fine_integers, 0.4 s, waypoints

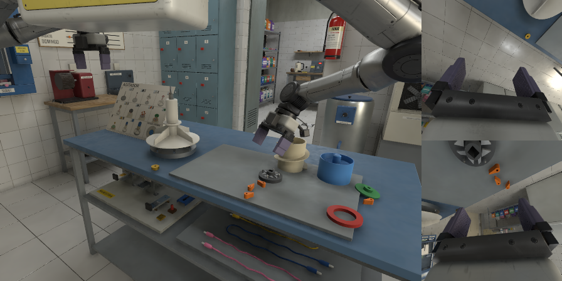R 294 -283 144, -35 39 -85, -73 -68 -1, 94. L 289 344 375, 0 0 -100, 0 -100 0, 94. Base. Camera -438 -314 404, 90 27 -33, 29 -96 1
29419,-28311,14401,-25866,11296,7329,9400,28903,34393,37507,31397,2,-18,9400,0,0,0

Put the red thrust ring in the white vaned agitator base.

21641,-40875,10970,-24993,8383,11484,9400,28915,34436,37523,31409,1,-18,9400,-5,12,0
